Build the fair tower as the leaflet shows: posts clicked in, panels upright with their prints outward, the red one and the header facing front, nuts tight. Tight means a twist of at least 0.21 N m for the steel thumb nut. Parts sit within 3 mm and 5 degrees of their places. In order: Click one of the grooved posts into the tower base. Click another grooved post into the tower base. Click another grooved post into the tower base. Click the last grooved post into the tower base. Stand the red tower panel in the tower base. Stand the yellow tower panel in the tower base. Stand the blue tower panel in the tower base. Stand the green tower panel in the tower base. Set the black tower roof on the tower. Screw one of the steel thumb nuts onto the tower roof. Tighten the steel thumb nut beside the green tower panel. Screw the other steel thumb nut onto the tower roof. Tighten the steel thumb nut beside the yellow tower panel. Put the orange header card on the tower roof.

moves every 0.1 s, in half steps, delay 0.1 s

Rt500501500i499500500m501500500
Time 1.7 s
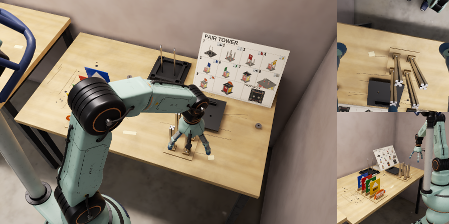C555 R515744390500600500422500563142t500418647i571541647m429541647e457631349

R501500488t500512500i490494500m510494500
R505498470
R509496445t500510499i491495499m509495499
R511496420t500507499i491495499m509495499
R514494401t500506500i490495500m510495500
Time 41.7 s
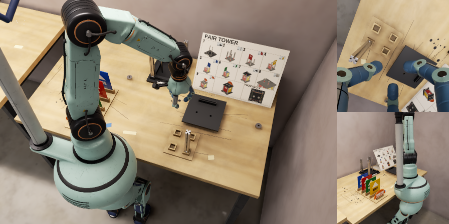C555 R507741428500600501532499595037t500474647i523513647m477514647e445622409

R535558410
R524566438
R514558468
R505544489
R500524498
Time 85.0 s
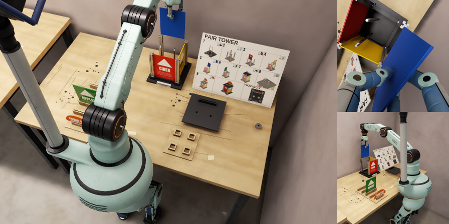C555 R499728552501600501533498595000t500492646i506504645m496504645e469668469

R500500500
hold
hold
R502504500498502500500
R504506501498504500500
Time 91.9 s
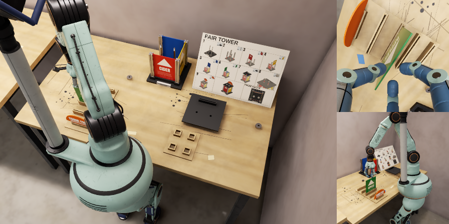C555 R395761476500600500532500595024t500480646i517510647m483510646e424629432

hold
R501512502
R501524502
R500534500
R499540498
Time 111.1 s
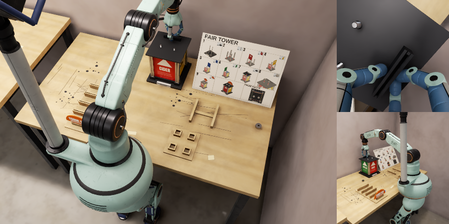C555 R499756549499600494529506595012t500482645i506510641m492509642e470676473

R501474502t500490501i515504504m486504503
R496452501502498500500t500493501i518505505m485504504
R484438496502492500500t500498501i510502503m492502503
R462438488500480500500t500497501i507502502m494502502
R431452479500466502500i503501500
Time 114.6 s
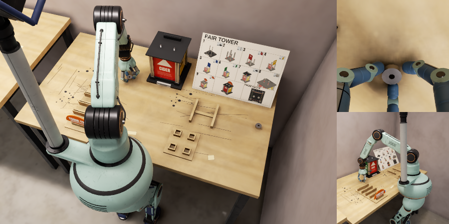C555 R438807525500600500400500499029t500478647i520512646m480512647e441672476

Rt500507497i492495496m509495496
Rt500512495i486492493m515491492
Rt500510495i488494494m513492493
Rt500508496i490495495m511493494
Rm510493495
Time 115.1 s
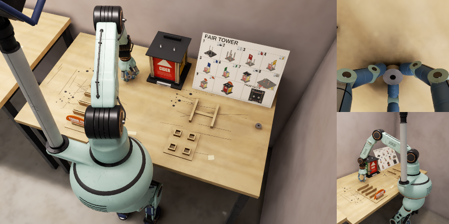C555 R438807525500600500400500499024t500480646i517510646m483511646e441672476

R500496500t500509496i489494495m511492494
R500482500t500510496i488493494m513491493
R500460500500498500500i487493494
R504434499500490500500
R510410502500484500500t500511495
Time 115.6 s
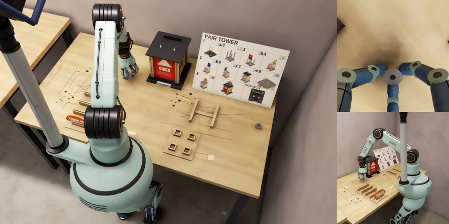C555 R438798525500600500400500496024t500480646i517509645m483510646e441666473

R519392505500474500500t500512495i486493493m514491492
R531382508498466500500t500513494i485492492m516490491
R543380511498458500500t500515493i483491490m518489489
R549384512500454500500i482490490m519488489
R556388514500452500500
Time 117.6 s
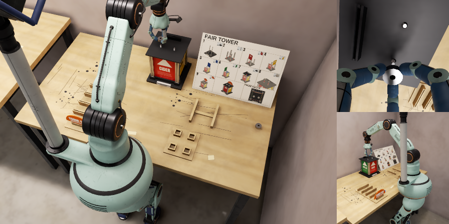C555 R484746534500600500444500417024t500480646i517509645m483510646e461649457

R499528498t500513494i485492492
R498522500502502500500
R498512500i485492493
R500504498500500500500
hold
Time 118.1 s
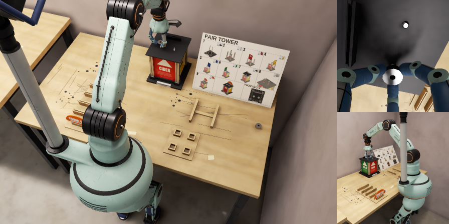C555 R484751533500600500444500417024t500480646i517509645m483510646e461650458

R500500500
hold
R500502500t500512495i486493493m514490493
R500506502
R500510502
R500510500
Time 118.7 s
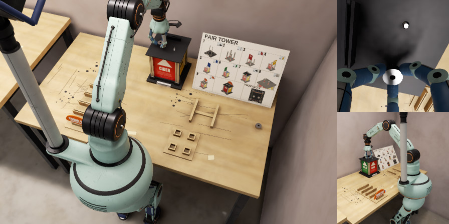C555 R484752533500600500444500417024t500480646i517510645m482510646e461650459

R500510498t500511496i488493494m513491493
R500508500i489493494
R500506500t500511495m513492493
R500500500i488493494
Rt500512494m514491492
hold
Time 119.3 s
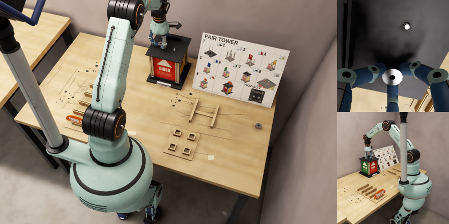C555 R484754533500600500444500417024t500480646i517509645m482510646e461651459

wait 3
R500500500500550500500t500511496i489494495m512492494
R498500500500598502500
R500500500500614502500t500512495i487493494m513491493
R500500500500616500500t500514493i485493492m515490491
R500500500500618500500t500514493i484492491m516489491
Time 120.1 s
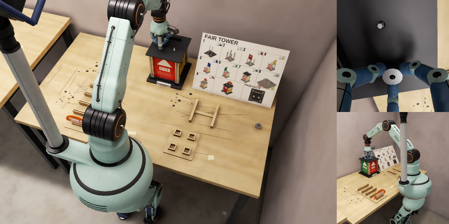C555 R484754533499600500408500462024t500480646i518509646m483510646e461651459

R500500500500616502500
R500500500500618502500
R500500500500618502500m516488490
R500500500500616502500
R500500500500616500500
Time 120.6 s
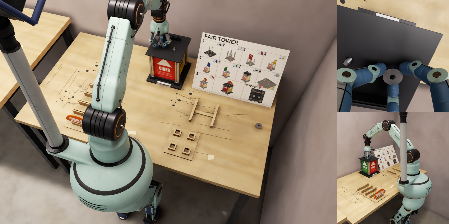C555 R484754533499600500433499574023t500480646i517509645m483510646e461651459

R500500500500616500500t500514493i483491491m517488490
R500500500500616502500
R500500500500618502500
R500500500500620502500
R500500500500616500500
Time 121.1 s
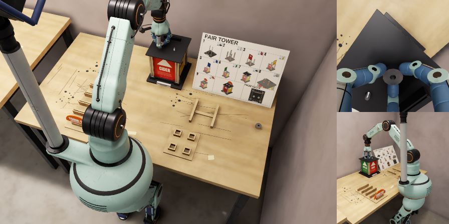C555 R484754534500600500525500597023t500481646i517509645m483510646e461651460

R500500498500618500500
R500500498500618500500t500515493i482491490m517487490
R500500500500618502500
R500500500500616502500
R500500498500616500500
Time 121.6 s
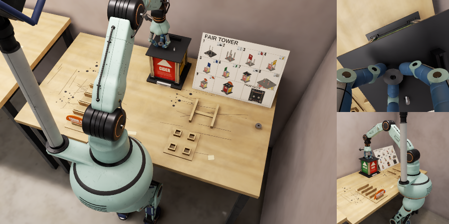C555 R484754534499600500600501509023t500481646i517509645m483510646e461651460

R500500498500616500500
R498500500500616500500
R500500500500618500500
R500500500500618500500t500511495i486494493m512490493
R500500500500616500500t500504498i495498498m504497498
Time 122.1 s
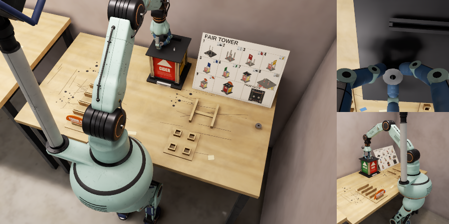C555 R484754534500600500553500415023t500480646i517509645m483510646e461651460

R500500500500608500500t500499500i501500500m499501500
R498500500500570500500t500497500i503502500m498501500
Rt500495500i504503500m496502500
R500500500500504500500t500493500i505504500m494503500
hold
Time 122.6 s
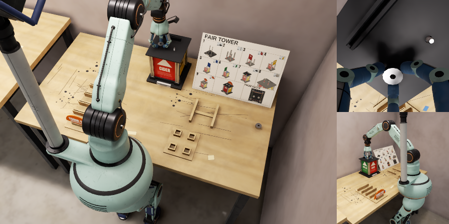C555 R484754533500600500493500400030t500477646i520511646m481512646e461651460

Ri503502501
R500500500500490500500m498500501
R500500500500450500500
R500500500500406500500
R500500500500384500500t500500501
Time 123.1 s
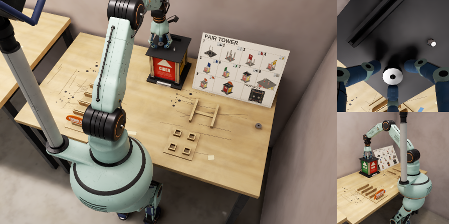C555 R484754533500600500518500402041t500471646i525514647m475514647e461651460

R500500500500382500500
R500500500500382500500
R500500500500382500500
R500500500500382500500
R500500500500382500500
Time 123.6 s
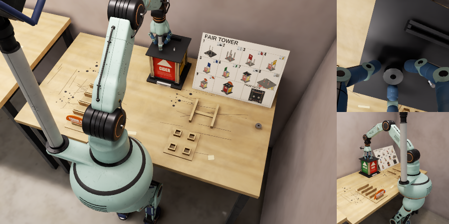C555 R484754533500600500593500463041t500471647i525514647m475514647e461651460

R500500500500382500500
R500500500502380500500
R500500498502382500500
R500500498500382498500
R500498500500382498500
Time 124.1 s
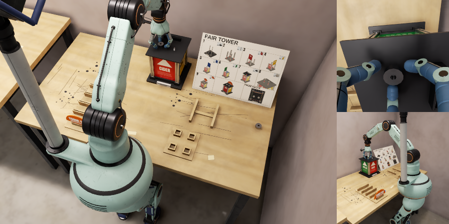C555 R484754533499600500566500575041t500471647i525514647m475514647e461651459

R500498502500382500500
R500500500500380500500
R500502500500382498500
R500500500500382498500
R500500500500384500500
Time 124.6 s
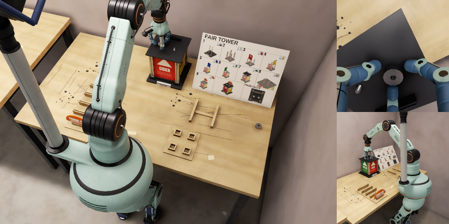C555 R484754533500600501460499592041t500471647i525514647m475514647e461651459

R500500500500382500500
R500500500500382498500
R500500500500382498500
R500500500500382498500
R500500500500382498500
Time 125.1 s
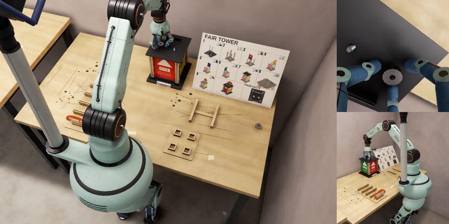C555 R484754533500600500401500515041t500471647i525514647m475514647e461651459

R500500500500382500500t500506500i495498500m505498500
R500500500500382500500
R500500500500390498500t500506500i495498500m505497500
R500500500500432498500t500504500i495497500m504497500
R500500500500476500500t500508497i491495496m509494496
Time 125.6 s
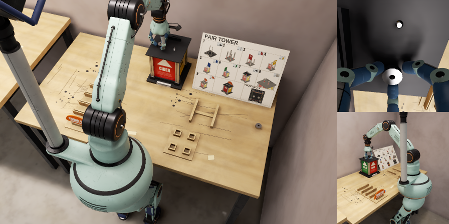C555 R484754533500600500446500416030t500477647i520512647m480512647e461651459

Rt500516493i482489490m519489490
R500500500500500500500t500511495i489493494m512493493
R500498500500508500500i490494495
R500498500500550500500i489494495m512493494
R500498500500594500500t500511495i488493494m513492493
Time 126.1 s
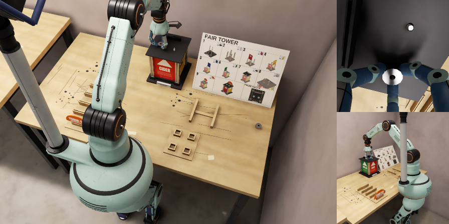C555 R484754533500600500448500415024t500480646i517510645m483510646e461651460

R500498500500614502500t500512494i487493493
R500498500500618502500m513491493
R500498498500616500500
R499498498500618500500t500512494i485492492m515490491
R500498500500620502500t500513494i484491492m516489491
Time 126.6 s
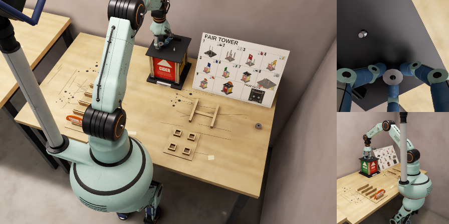C555 R484754533500600500400500510024t500480646i517510645m483510646e461651459

R500498500500620502500i484491491m517489490
R500498498500616500500t500514494
R500498498500620500500
R500498500500618502500
R500498500500620502500t500513494m516488490
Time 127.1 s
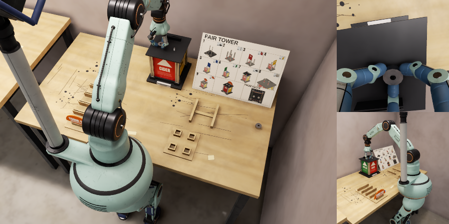C555 R484755533500600500455500589023t500481646i517510645m483511646e461651459

R500498498500618500500
R500498498500618500500t500512494i485492491m515489491
R500498498500618502500
R500498498500618502500i485492492m514489492
R500498500500618500500i484491491m515489491
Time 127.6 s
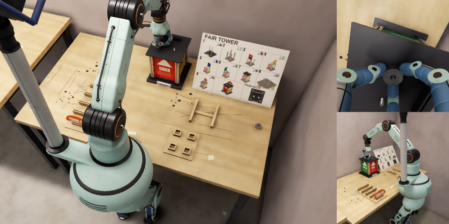C555 R484755533500600500562500579024t500481646i517510645m483510646e461651460

R500498500500618500500t500514493i482491490m516488490
R500498498500618500500m517488490
R500498498500620500500i482490490
R499498498500620500500t500515493
R500498498500620500500
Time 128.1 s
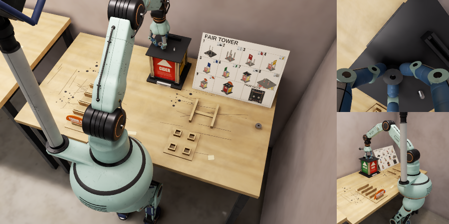C555 R484755533500600500595500468023t500480646i517510645m483510646e461651460

R500498500500618500500
R500498500500618500500t500511495i486493493m513490493
R500498498500620500500t500504498i495498498m505497498
R500498498500610500500t500499500i501500500m499501500
R500498500500568500500t500497500i503502500m498502500
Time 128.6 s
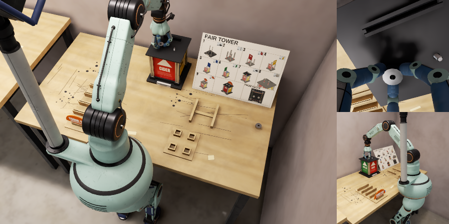C555 R484755533500600500523500403024t500479646i517510645m483510646e461651460

R500498500500524500500t500496500i504503500m496502500
Rt500494500i506504500m494503500
R498500500500500500500i504503501
Ri503502501
R500500500500492500500
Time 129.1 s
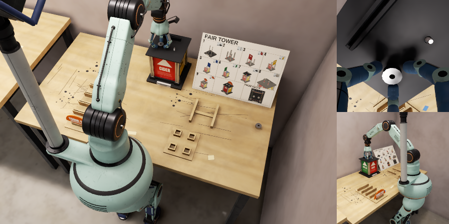C555 R484754533500600500493500400039t500472646i524513646m477514646e461651460

R500500500500450500500
R500500500500406500500
R500500500500386500500
R500500500500382500500
R500500500500380500500
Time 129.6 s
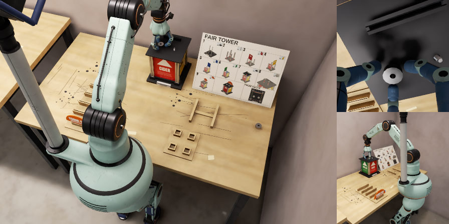C555 R484754533500600500549500413040t500472646i524514646m476515646e461651460

R500500500502382500500
R500500500502384500500
R500500500500382498500
R500500500500382498500
R500500502500382500500
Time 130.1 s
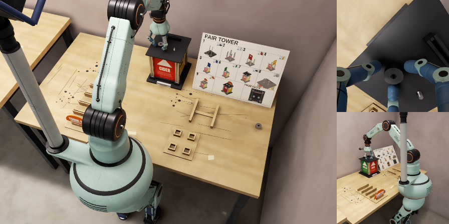C555 R484754533500600500600500507040t500472646i524514646m476515646e461651459

R500500500500382500500
R500500500500382500500
R500500500500380500500
R500500500500382498500
R500500500500384498500
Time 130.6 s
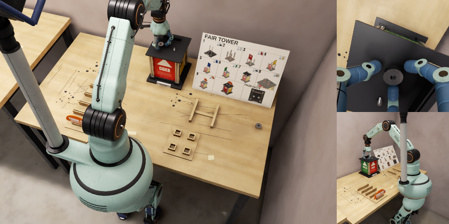C555 R484755533499600500526500597040t500472646i524514646m476515646e461651459

R500500500500382500500
R500500500500380500500
R500500500500382498500
R500500500500384498500
R500500500500382498500
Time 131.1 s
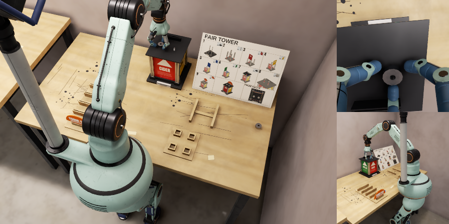C555 R484754533500600500425499566040t500472646i524514646m476515646e461651459

R500500500500382500500
R500500500500382500500
R500500500500382498500
R500500500500382498500t500504500i496498500m503497500
R500500500500380498500
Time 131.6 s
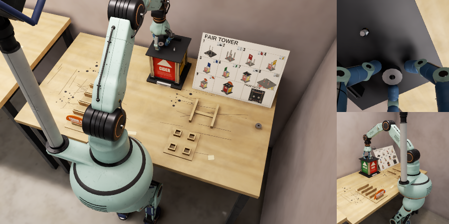C555 R484754533500600500408500461040t500472646i524514646m476515646e461651460

R500500500500390500500t500504500i496498500m503498500
R500500500500432500500t500504500i496498500m504498500
R500500500t500504500i496498500
Rm503498500
Rt500506497i491495496m508495496
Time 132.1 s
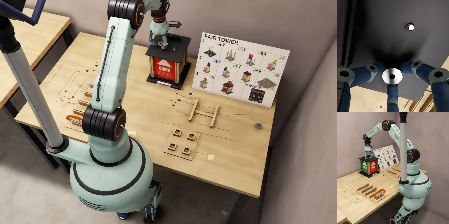C555 R484755533500600500450500413029t500478646i519511647m480511646e461651460

R500500500500508500500t500511495i486492492m513492493
R500500500500550500500t500509496i489494494m510495495
R500498500500594500500t500510495i487493493m511494494
R500498500500614500500t500513494i484491491m515491492
R500498500500618502500t500516492i481489488m518489489
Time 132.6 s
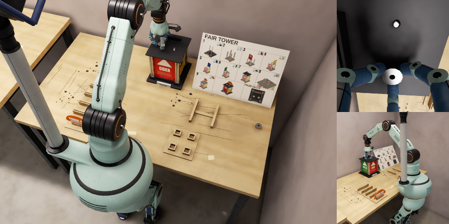C555 R484755533500600500416500446024t500479646i517510646m483510645e461651460

R500498500500620502500t500518491i477487485m521487486
R500498500500618500500t500521489i475485483m524486484
R498498500500616500500i474485483m524485484
R498498500500620502500i474485482
R500498500500620502500
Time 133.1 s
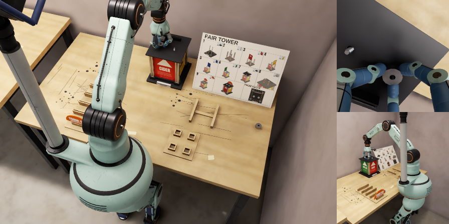C555 R484755534500600500409500542023t500480645i516509645m483510645e461651460

R500498498500618500500
R500498498500618500500i475485483
R500498498500616502500
R499498498500620502500
R499498498500618500500
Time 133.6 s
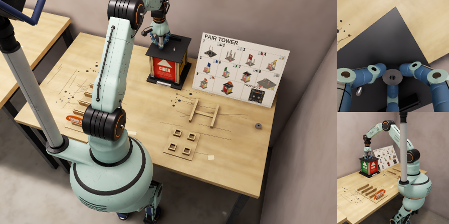C555 R484755534500600500510500599023t500480645i516510645m483510645e461651460

R499498498500618500500
R499498498500618502500
R499498498500620502500
R498498500500620500500t500519490i476485484m523485485
R498498500500616500500
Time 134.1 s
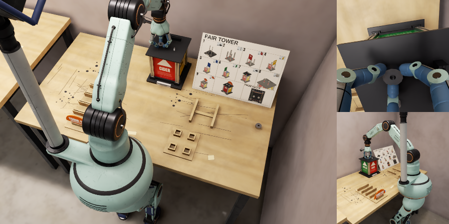C555 R484755534500600500594500534023t500481645i516510645m483510645e461652460

R499498498500618500500
R498498500500620500500
R498498500500620500500
R498498500502618500500
R498498500502618500500t500514493i481489489m517489490
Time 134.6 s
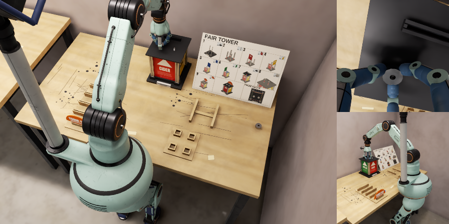C555 R484755533500600500572500430023t500480645i517510645m483510645e461651460

R498496500500618502500t500505498i493496497m506496497
R498498500500610502500t500499500i501501500m499500500
R498498500500570500500t500497500i502502500m497502500
Rt500495500i503502500m496502500
hold
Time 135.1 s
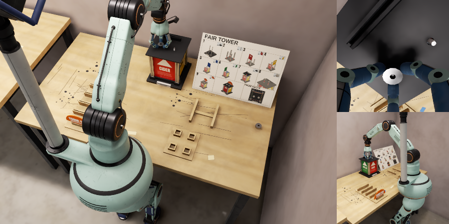C555 R484755533500600500493500400029t500477646i520511646m482511645e461651460

Rt500498500
R500500500500492500500t500499500i503502500m498501500
R500500500500450500500t500498500i503502500m497501501
R500500500500406500500t500498501m497501501
R502500500500386500500t500498501i502501500
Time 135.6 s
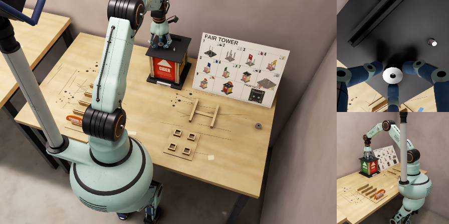C555 R483755533500600500519500402037t500473646i523513646m478513646e461651460

R502500500500382498500
R500500500500382498500
R500500500500380500500
R500500500500380500500
R500500500500382500500m499501501
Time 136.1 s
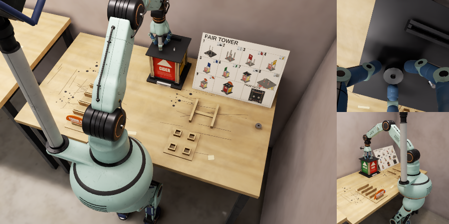C555 R484755533500600500596500473040t500472647i524514646m476514646e461651460

R500500500500382500500
R500500500500382500500
R500500500500382500500
R500500500500382500500
R500500500500382498500
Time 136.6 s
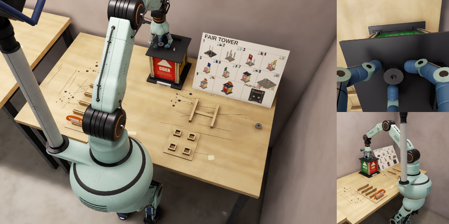C555 R484755533500600500565500576041t500472647i524514646m475515647e461651460

R500500500500382498500
R500500500500380500500
R500500500500382500500
R500500500500382500500
R500500500500382500500
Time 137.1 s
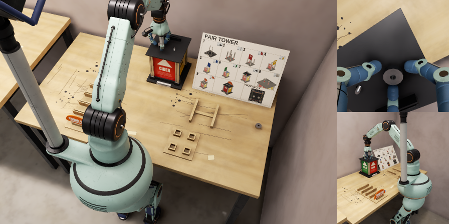C555 R484755533500600500460500592041t500472647i524514646m475515647e461651460

R500500500500384498500
R500500500500382498500
R500500500500382500500
R500500500500382500500
R500500500500382498500
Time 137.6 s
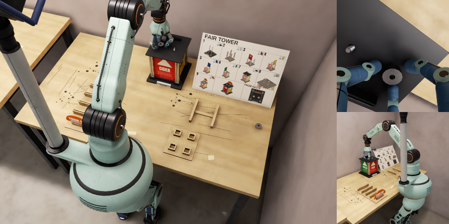C555 R484755533499600500401499516041t500472647i524514646m475515647e461651460

R500500500500382498500t500505500i497498501m505497500
R500500500500382500500
R500500500500390500500t500505500i496498500m505497499
R500500500500430500500t500505500i495497500m504497500
R500500500500476500500t500504499i494497498m505497498
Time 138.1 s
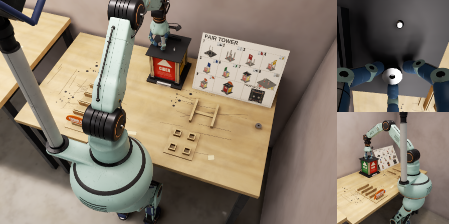C555 R484755533500600500446500416031t500477647i521512647m480512647e461651460

Rt500512494i484491492m516491492
Rt500514493i483490490m518490490
R500500500500510500500t500510495i489494494m513493493
R500498500500550500500i489493494m513492493
R500498500500594500500t500511495i487493493m514491492
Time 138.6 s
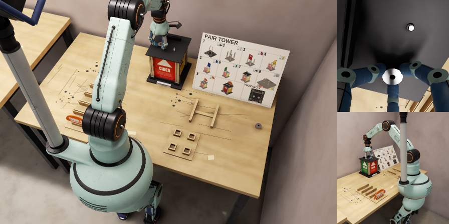C555 R484755533500600500444500417024t500480646i517510645m483511646e461652460

R500500500500616500500t500513494i484492492m516489491
R500498500500616500500t500515493i481490490m519487489
R500498500500618500500t500517492i479489488m521486487
R500498500500618500500t500518491i478488487m522486486
R500498500500620502500i479489487m521486486
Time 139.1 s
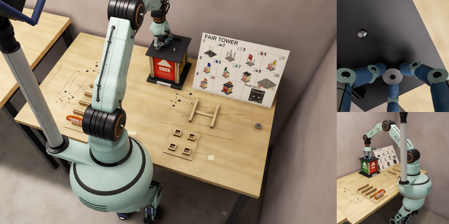C555 R484755534500600500400500510023t500480646i517509645m484510646e461651460

R500498500500620502500t500517492i479489488m521486487
R500498498500620500500
R500498498500620500500
R500498500500618502500t500516492i481489488m520487487
R500498500500618502500
